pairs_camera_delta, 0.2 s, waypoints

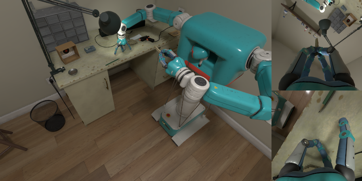R -114 -351 1279, 1 67 74, -50 -64 59, 0, tips 0 0 120, 76 0 122, 0 1 120, -75 0 122. L 118 -159 633, -47 -70 53, -12 65 75, 3, tips 0 8 122, 6 0 123, 0 -9 123, -4 0 123. Camera 1540, 1 -64 -77

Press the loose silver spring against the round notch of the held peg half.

R: position x=-9 y=+4 z=+5 rotation rx=+3.0 ry=-0.7 rz=+0.1 thumb thumb_x=+0 thumb_y=+8 thumb_z=-5 index index_x=+0 index_y=+0 index_z=+0 middle middle_x=+0 middle_y=-23 middle_z=-20 ring ring_x=+0 ring_y=+0 ring_z=+0 | L: position x=-2 y=-1 z=-8 rotation rx=-0.6 ry=+0.0 rz=+1.9 grip=-3 thumb thumb_x=+0 thumb_y=-23 thumb_z=-17 index index_x=-25 index_y=-5 index_z=-19 middle middle_x=+0 middle_y=+39 middle_z=-42 ring ring_x=+32 ring_y=-4 ring_z=-30
